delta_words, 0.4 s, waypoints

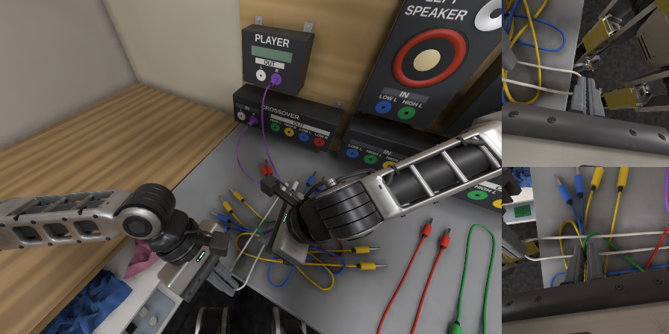R 32 409 161, -43 88 18, 40 0 92, 6. L -40 415 70, 50 81 -31, -52 0 -85, 2. Base. Head 0 49. Camera 1242, 0 75 66, 100 0 0

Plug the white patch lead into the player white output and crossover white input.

R right 0 tipaway 0 close 6 L left 1 near 2 tipaway 0 close 2 B500500500
